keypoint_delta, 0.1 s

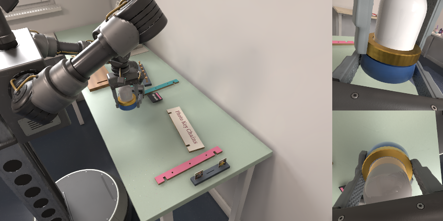R -199 563 791, 0 100 0, -92 -1 -39, 75. L -199 597 789, -6 0 -100, -100 0 6, 79. Camera 710, -4 63 78, 100 6 0

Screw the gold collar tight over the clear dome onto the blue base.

R501499500501500454500500547 L500500500507501500492500501
